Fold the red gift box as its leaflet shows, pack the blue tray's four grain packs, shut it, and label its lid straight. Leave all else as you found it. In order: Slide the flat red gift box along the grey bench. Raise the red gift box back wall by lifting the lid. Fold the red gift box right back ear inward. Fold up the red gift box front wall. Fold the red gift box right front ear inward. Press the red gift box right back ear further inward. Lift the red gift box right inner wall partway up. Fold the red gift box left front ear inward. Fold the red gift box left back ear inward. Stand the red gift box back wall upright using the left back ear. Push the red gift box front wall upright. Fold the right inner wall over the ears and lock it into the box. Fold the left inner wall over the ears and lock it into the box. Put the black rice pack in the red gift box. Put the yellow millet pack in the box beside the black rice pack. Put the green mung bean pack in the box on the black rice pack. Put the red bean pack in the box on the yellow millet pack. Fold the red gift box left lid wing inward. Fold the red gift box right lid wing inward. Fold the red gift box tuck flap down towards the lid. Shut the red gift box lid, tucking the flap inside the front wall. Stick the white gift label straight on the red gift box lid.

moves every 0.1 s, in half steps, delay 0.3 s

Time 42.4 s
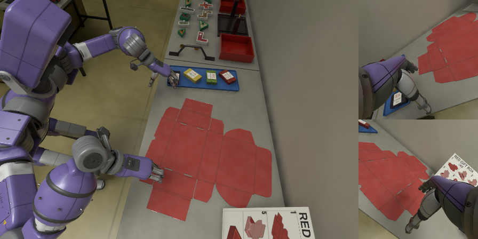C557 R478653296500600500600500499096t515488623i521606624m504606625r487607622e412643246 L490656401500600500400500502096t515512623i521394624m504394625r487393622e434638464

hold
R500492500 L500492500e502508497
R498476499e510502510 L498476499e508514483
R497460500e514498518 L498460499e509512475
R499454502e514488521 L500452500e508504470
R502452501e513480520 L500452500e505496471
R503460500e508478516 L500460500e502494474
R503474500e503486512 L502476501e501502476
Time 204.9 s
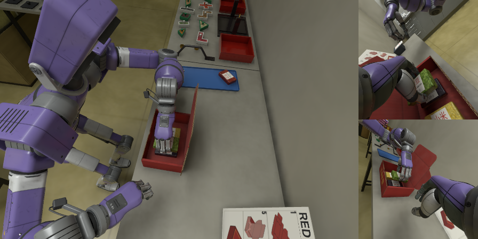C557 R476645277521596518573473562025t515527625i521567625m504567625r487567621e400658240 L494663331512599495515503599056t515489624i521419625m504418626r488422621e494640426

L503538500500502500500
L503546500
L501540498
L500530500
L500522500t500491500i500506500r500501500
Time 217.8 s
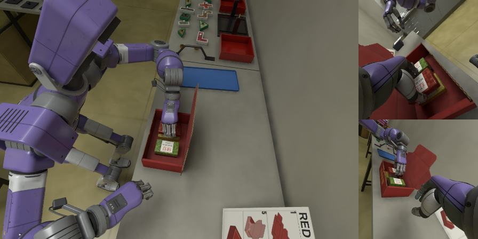C557 R476645277521596518573472562025t515527625i521567625m504567625r487567621e400658240 L499671351512599494515504599056t515489625i521418625m504418626r487419622e484643446

L500504500t500501500i500499500m500499500r500499500
Lt500501500m500498500r500498500
Lt500501500i500498500m500498500r500497500
Lt500502500i500497500m500497500r500497500
Lt500504500i500495500m500495500r500494500
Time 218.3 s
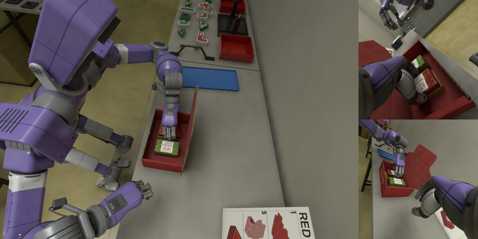C557 R476646277521596518573473562025t515527625i521567625m504567625r487567621e400658240 L500675351512599494515504599059t515491625i521417626m504417626r487418622e482645447

Lt500503500
L500496500
L500472500
L500444500
L500430500
L500434500
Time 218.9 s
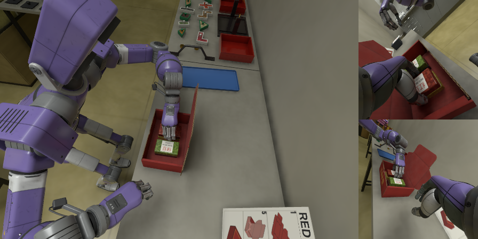C557 R476646277521596518573473562025t515527625i521567625m504567625r487567621e400658240 L500675351512599494515504599068t515494625i521412626m504412626r487411622e482645447

L500458500
hold
hold
hold
B496499501
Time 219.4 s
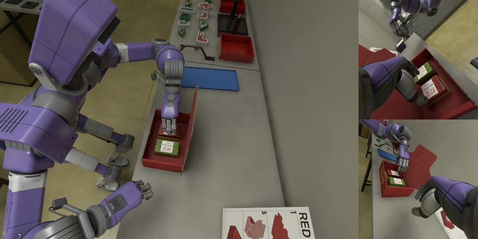C557 R476645277521596518573473562025t515527625i521567625m504567625r487567621e400658240 L499660351512599494515504599068t515494625i521412626m504412626r487411622e486639445

B485497503
B469495505
B455492507
B446490509
B445490510
